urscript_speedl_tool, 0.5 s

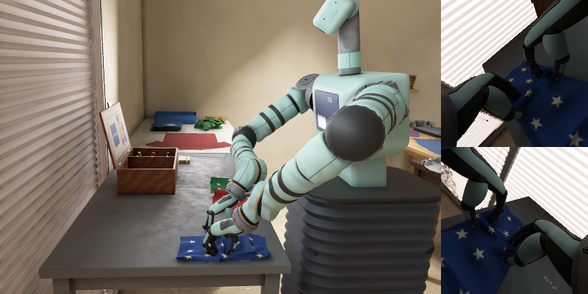R 11 464 874, 2 97 -23, -96 -4 -27, 21, tips 13 21 105, 18 54 106, 4 55 105. L 15 464 796, -2 97 22, 99 4 -10, 25, tips 13 -18 104, 18 -53 106, 4 -57 105. Base. Camera 478, 1 24 97, 100 -3 0

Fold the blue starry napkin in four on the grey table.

speedl(in_tool([0.000, 0.001, 0.002, 0.00, 0.00, 0.00]), a=5) # right
rq_move(241) # right
set_thumb([0.000, 0.008, 0.000]) # right
set_index([0.000, -0.015, -0.001]) # right
set_middle([0.000, -0.009, -0.001]) # right
speedl(in_tool([0.000, 0.000, 0.000, 0.00, 0.00, 0.00]), a=5) # left
rq_move(231) # left
set_thumb([0.001, -0.012, 0.000]) # left
set_index([0.000, 0.017, 0.000]) # left
set_middle([0.000, 0.013, 0.001]) # left
set_base([0.000, 0.000, 0.000])
